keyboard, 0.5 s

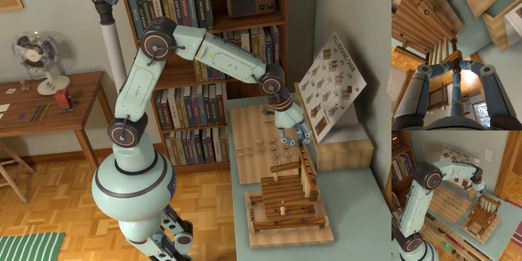R 220 857 942, 34 94 -8, 90 -29 33, 15, tips 0 -15 146, 13 8 146, -15 8 146. Base. Camera 1165, -9 63 77, 99 15 0

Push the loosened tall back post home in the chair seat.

> z11 thumb 0 -6 1 index 4 3 0 middle -3 2 1
